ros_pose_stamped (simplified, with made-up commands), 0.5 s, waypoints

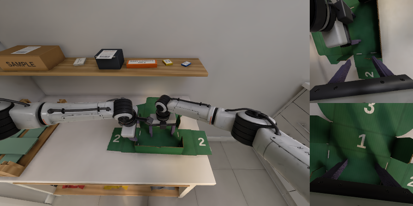R 508 -39 775, 2 0 -100, 2 -100 0, 108. L 478 99 860, 31 -2 -95, -95 5 -31, 83. Base. Head 0 44. Camera 146 0 1377, 72 0 -69, 0 -100 0
right_pose: {position: {x: 0.5080, y: -0.0391, z: 0.7748}, orientation: {x: 1.000, y: 0.012, z: 0.009, w: 0.001}}
right_gripper: {position: 0.1082}
left_pose: {position: {x: 0.4783, y: 0.0993, z: 0.8600}, orientation: {x: -0.679, y: 0.717, z: -0.113, w: 0.107}}
left_gripper: {position: 0.0831}
base: {forward: 0.0000, left: 0.0000, turn_left: 0.000}
head: {pan: 0.001, tilt: 0.766}

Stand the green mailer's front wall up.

right_pose: {position: {x: 0.5167, y: -0.0601, z: 0.8330}, orientation: {x: 0.999, y: 0.029, z: 0.001, w: 0.018}}
right_gripper: {position: 0.0899}
left_pose: {position: {x: 0.4870, y: 0.1012, z: 0.8480}, orientation: {x: -0.679, y: 0.714, z: -0.125, w: 0.118}}
left_gripper: {position: 0.0823}
base: {forward: -0.0002, left: 0.0000, turn_left: 0.000}
